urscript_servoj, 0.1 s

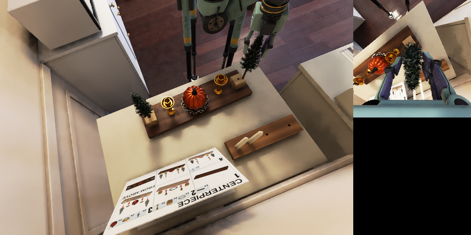R joints -108 110 47 126 -133 -109 -30, 442 161 273, 1 1 -100, 7 100 1, 49. Torso joints 618. Base. Camera 906 7 754, -34 -16 -93, -15 98 -12
servoj([-1.8824, 1.9191, 0.8157, 2.2034, -2.3200, -1.8975, -0.5178])
rq_move(151)
set_torso([0.618])
set_base([0.000, 0.000, 0.0000])

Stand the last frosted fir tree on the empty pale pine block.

servoj([-1.8939, 1.9094, 0.7945, 2.2412, -2.3499, -1.8902, -0.5391])
rq_move(191)
